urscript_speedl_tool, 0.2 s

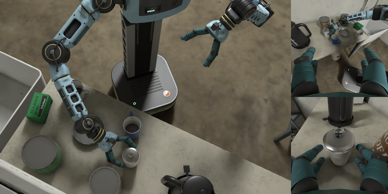R -35 1287 269, 75 51 -43, -50 1 -87, 78, tips 19 -47 131, 19 48 131, -19 48 131, -19 -48 131. L 229 989 604, -66 61 -44, -59 -7 80, 112, tips 19 66 131, 19 -66 131, -19 -66 131, -19 66 131. Camera 1354, 3 92 38, 100 -4 0

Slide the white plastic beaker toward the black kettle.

speedl(in_tool([-0.006, -0.002, 0.074, 0.00, 0.00, 0.00]), a=5) # right
rq_move(98) # right
set_thumb([0.000, 0.014, -0.001]) # right
set_index([0.000, -0.010, -0.001]) # right
set_middle([0.000, -0.010, -0.001]) # right
set_ring([0.000, 0.010, -0.001]) # right
speedl(in_tool([0.000, 0.000, 0.000, 0.00, 0.00, 0.00]), a=5) # left
rq_move(0) # left
set_thumb([0.000, 0.000, 0.000]) # left
set_index([0.000, 0.000, 0.000]) # left
set_middle([0.000, 0.000, 0.000]) # left
set_ring([0.000, 0.000, 0.000]) # left
